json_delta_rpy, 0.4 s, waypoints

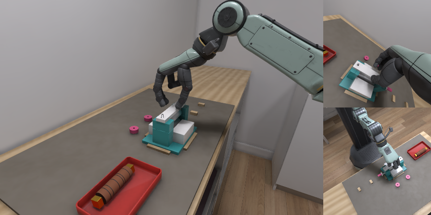R 723 -54 125, 3 2 -100, 100 -4 3, 28, tips 20 33 148, 30 80 150, 8 80 150, -13 51 68. Camera 522 415 334, 41 -82 -41, -89 -46 2

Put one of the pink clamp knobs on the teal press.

{"arm": {"position": {"x": 63.5, "y": -28.0, "z": 7.1}, "rotation": {"roll": 2.3, "pitch": -9.7, "yaw": -19.0}, "grip": 0.47, "thumb": {"thumb_x": 0.0, "thumb_y": -13.4, "thumb_z": 0.1}, "index": {"index_x": 0.0, "index_y": 12.1, "index_z": 0.0}, "middle": {"middle_x": 0.0, "middle_y": 12.4, "middle_z": 0.0}, "ring": {"ring_x": 0.1, "ring_y": -2.3, "ring_z": 10.3}}}
